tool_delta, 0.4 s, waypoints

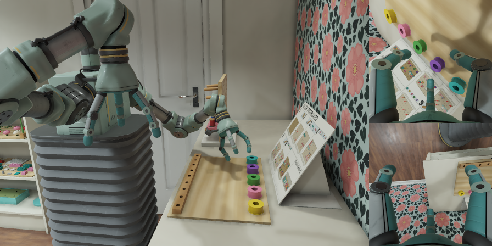R -148 179 618, 0 100 0, 72 0 70, 142, tips 0 -82 147, 71 41 147, -71 41 147. L 195 437 1098, 27 77 -57, -67 58 46, 88, tips 0 52 146, 45 -26 146, -45 -26 146. Base. Camera 530, -1 26 96, 100 5 0

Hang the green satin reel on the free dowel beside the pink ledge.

R500500500500500500500t500500500i500500500 L524452576446483518501t500500500i500500500m500500500 B500500500
